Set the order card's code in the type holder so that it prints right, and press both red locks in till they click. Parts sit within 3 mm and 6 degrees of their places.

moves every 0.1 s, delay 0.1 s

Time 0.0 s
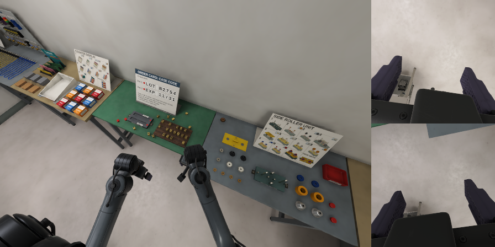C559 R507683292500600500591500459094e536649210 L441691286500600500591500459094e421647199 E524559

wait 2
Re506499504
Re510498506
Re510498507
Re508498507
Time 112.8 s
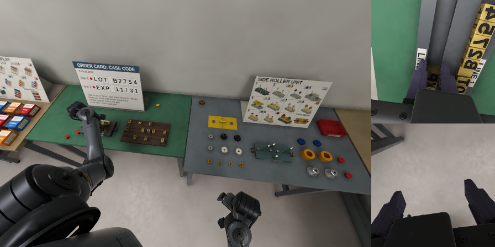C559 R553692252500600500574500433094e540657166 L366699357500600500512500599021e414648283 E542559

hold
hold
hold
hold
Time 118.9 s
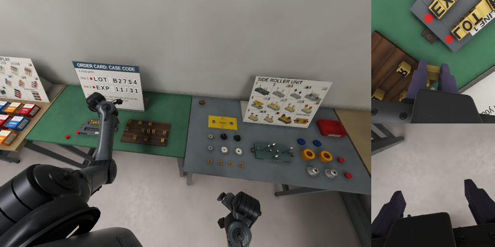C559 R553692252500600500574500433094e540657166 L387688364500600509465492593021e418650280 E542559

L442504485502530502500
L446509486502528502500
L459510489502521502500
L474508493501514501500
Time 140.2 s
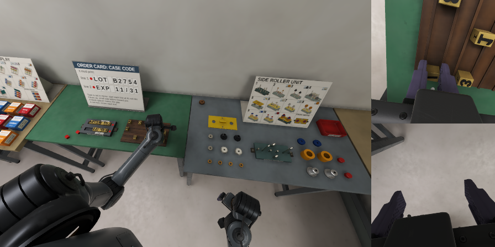C559 R553692252500600500574500433094e540657166 L465699339500600500510500600021e426656263 E542559

L500482500
L500474501e486496514
L498470501
L488477502
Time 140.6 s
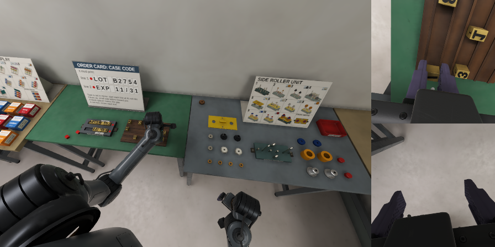C559 R553692252500600500574500433094e540657166 L465691339500600500510500600021e421654268 E542559

L476490504501500500500
L460498506
L447500508501500500500
L440500510502500500500
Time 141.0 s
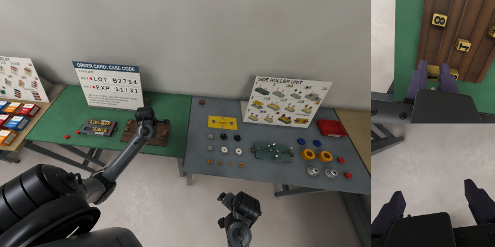C559 R554692252500600500574500433094e540657166 L452686341500600501510499599021e416654264 E542559

L439500511502500500500
L439500511502500500500
L438500511502500500500
L438500511502501501500
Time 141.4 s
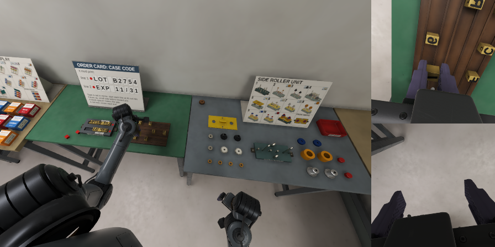C559 R553692252500600500574500433094e540657166 L425686346502600504510496599021e417654261 E542559

L438500511502501501500
L438500511502500501500
L438500511502500500500
L438500511502500500500
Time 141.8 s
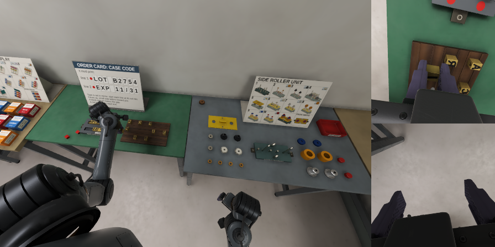C559 R553692252500600500574500433094e540657166 L398686350501600507511493599021e418654267 E542559

L438500512502500501500
L438500512502500501500
L438500512502500501500
L441505511502501501500
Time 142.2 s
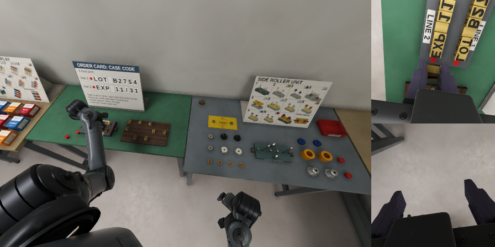C559 R553692252500600500574500433094e540657166 L371686354502600509511490599021e415650279 E542559

L446510510502501500500
L460512508502500500500
L475511505
L489508503
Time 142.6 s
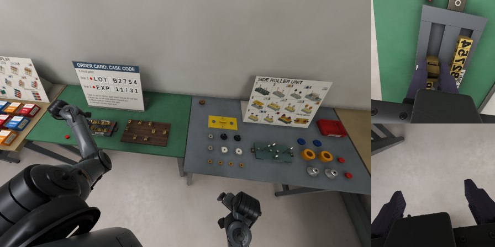C559 R553692252500600500574500433094e540657166 L351691358502599512511488599021e411644289 E542559

hold
hold
hold
L501505500
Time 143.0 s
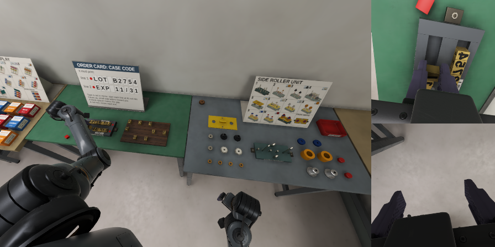C559 R553692252500600500574500433094e540657166 L349692358502599512511488599021e411644290 E542559

L501510500
L501511500
L501507500
L500504499
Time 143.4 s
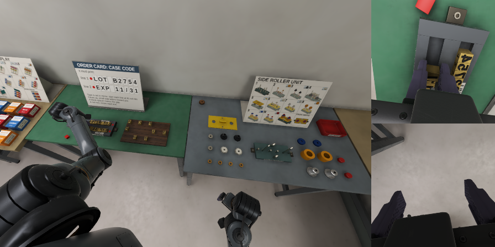C559 R554692252500600500574500433094e540657166 L349696358502599512511488599021e412644290 E542559

L500502498
L500502499496500500500
L500503501493500501500
L500503501492500501500
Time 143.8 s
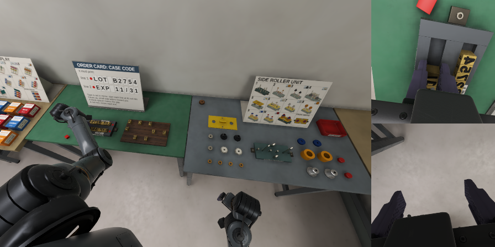C559 R554692252500600500574500433094e540657166 L350697358502600508511492599021e410643291 E542559

L501504501493500501500
L501504501
hold
L500501500
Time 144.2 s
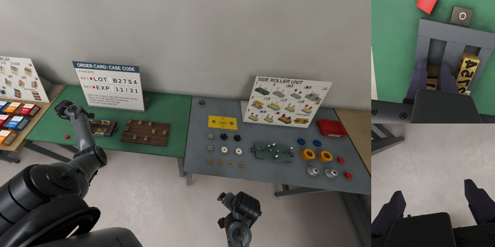C559 R553692252500600500574500433094e540657166 L350699358500600500511500599021e408641292 E542559

hold
hold
L500501500500500500516
hold
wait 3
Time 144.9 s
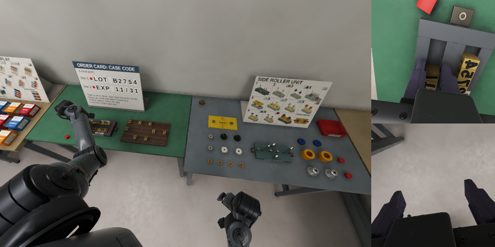C559 R553692252500600500574500433094e540657166 L350699358500600500511500599037e407641292 E542559

hold
L505494500
L513484499
L527481498
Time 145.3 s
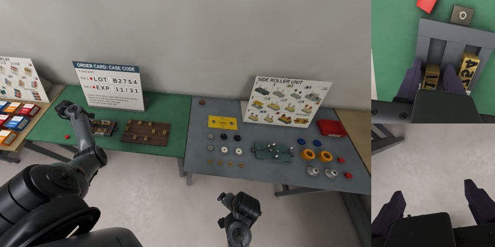C559 R553692252500600500574500433094e540657166 L351697358500600500511500599037e408643290 E542559

L544488497
L556496497
L562499497
L563500496
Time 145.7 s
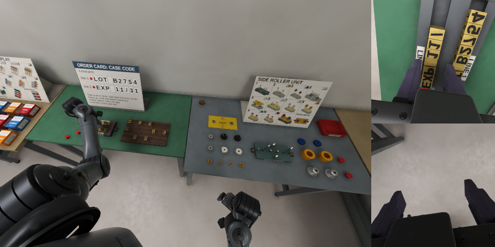C559 R554692252500600500574500433094e540657166 L371692357500600501511499599037e414649280 E542559

L563500496
L564501497
L564501497
L563500497
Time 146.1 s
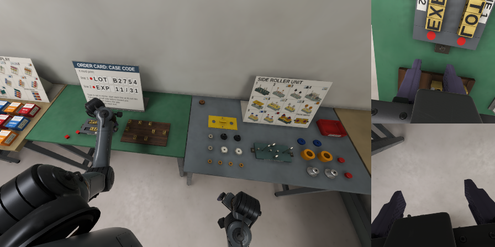C559 R553692252500600500574500433094e540657166 L399692356500600501511500599037e417653272 E542559

L564500496
L564500497e503500500
L563500497
L562500497
